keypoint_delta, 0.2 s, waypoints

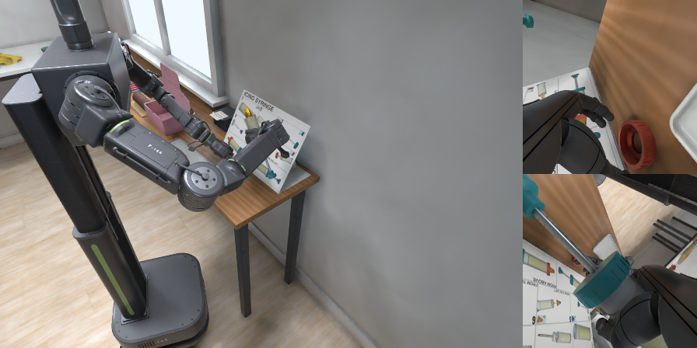R 0 596 911, 22 34 91, -88 47 4, 0, tips 13 31 101, 17 47 103, 4 35 98, -11 41 100, -23 54 91. L -144 826 1081, 36 85 39, -72 -1 70, 65, tips 13 0 105, 20 -78 105, 5 -78 105, -8 -34 55, -18 -32 50. Base. Camera 1725, 0 64 77, 100 0 0

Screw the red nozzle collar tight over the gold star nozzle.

R500499500499501500499501500t499520492i500491498m500498498r500499500l500499500 L500519499500499501500499501t500500500i500500500m500500500r500500500l500500500 B500500500
